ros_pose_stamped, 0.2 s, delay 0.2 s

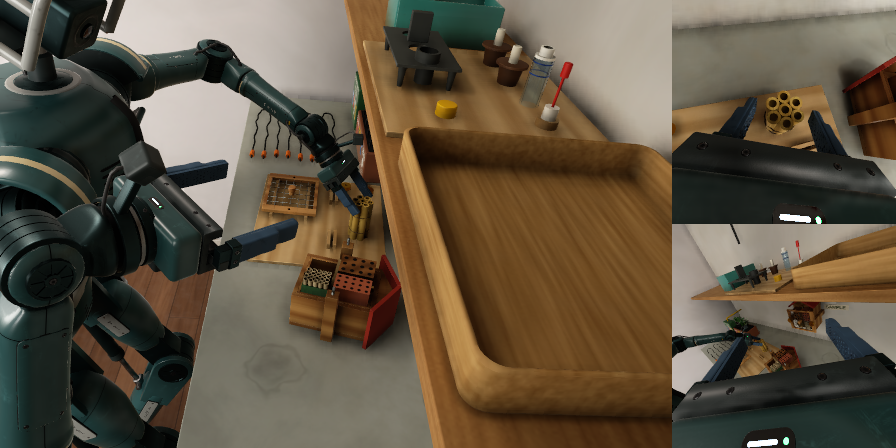R 341 -332 505, 78 62 -13, 61 -79 -7, 110. L 595 246 109, 61 -37 -70, -52 -86 0, 73. Base. Camera 352 -792 822, 14 79 -60, 99 -10 11
right_pose: {position: {x: 0.3408, y: -0.3317, z: 0.5052}, orientation: {x: -0.717, y: -0.223, z: -0.616, w: 0.240}}
right_gripper: {position: 0.1100}
left_pose: {position: {x: 0.5953, y: 0.2464, z: 0.1092}, orientation: {x: 0.889, y: -0.248, z: 0.370, w: 0.102}}
left_gripper: {position: 0.0729}
base: {forward: 0.0000, left: 0.0000, turn_left: 0.000}

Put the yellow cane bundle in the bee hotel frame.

left_pose: {position: {x: 0.5952, y: 0.2462, z: 0.1093}, orientation: {x: 0.889, y: -0.248, z: 0.370, w: 0.102}}
left_gripper: {position: 0.0206}
base: {forward: -0.0001, left: 0.0002, turn_left: 0.000}
